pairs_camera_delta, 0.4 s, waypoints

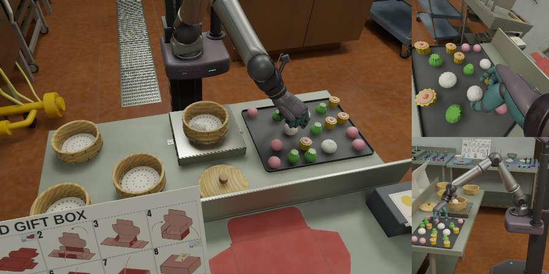R 290 -54 1044, 15 53 83, 79 44 -42, 39, tips 15 9 125, 15 84 126, 6 43 74, -10 40 66, -21 39 59. Base. Camera 775, 0 -69 -72

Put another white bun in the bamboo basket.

position x=+1 y=+22 z=+22 rotation rx=+0.0 ry=-0.1 rz=+0.0 grip=+1 thumb thumb_x=+0 thumb_y=-1 thumb_z=+0 index index_x=+0 index_y=+0 index_z=+0 middle middle_x=+0 middle_y=+0 middle_z=+0 ring ring_x=+0 ring_y=+0 ring_z=-1 little little_x=+0 little_y=+0 little_z=+0 | base forward=+0 left=+0 turn_left=+0.0
